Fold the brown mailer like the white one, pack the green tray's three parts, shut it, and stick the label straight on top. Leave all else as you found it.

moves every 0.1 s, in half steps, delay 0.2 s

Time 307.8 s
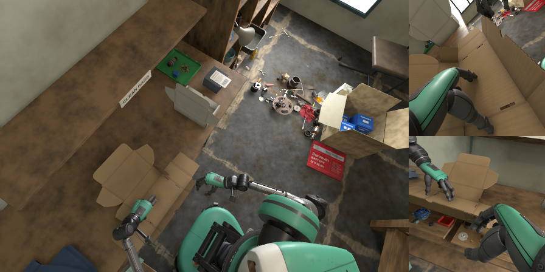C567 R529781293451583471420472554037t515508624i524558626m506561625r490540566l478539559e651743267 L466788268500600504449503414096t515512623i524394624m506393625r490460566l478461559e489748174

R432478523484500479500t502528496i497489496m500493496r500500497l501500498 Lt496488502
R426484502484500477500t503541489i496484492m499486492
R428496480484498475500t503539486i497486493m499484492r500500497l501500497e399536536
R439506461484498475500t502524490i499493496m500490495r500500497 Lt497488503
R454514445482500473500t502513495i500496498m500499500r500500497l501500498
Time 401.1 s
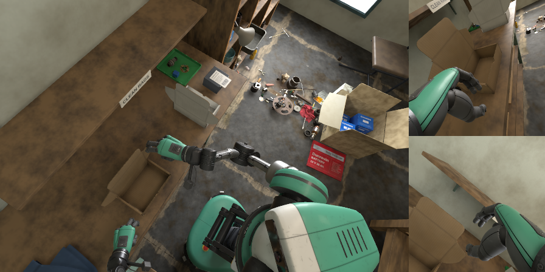C567 R480706316454587517419451532048t515516624i523579625m506578625r490540566l478539560e574737327 L460758242511598516512514402032t515477624i523430626m506430625r490460566l479460559e508731146

L518488450503468492500
L518490450503468492500
L518490450503466492500
L518490450503466492500
L518490450503466492500
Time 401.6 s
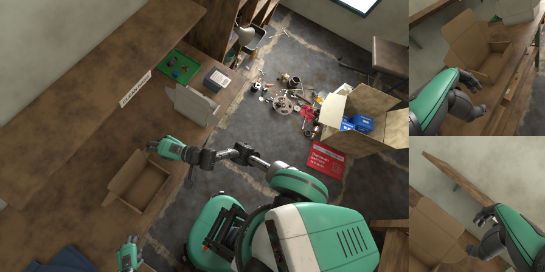C567 R480706316454587517419451532048t515516624i523579625m506578625r490540566l478539560e574737327 L464755229512597523543516411032t515477624i523430626m506430625r490460566l479461559e522726132

L518490448503466492500
L516492455501470492500
L510496473
L501500492500496498500
hold
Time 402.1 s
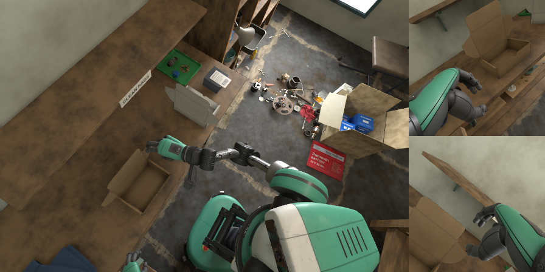C567 R480706316454587517419451532048t515516624i523579625m506578625r490540566l478539560e574737327 L469752218510595529566515427032t515477624i523430626m506430625r490460566l479461559e537732129

hold
hold
hold
L504498500
hold
L502500498
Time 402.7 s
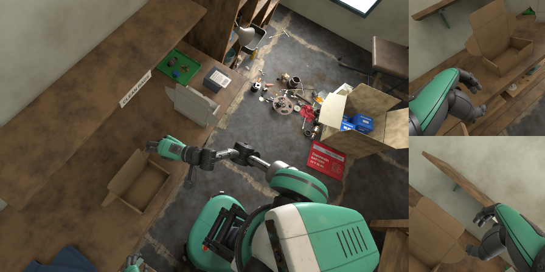C567 R480706316454587518419451532048t515516624i523579625m506578625r490540566l478539560e574737327 L469752217511595529568514428032t515477624i523430626m506430625r490460566l479461559e538733129

hold
L502500500
hold
B501497500
B503489500
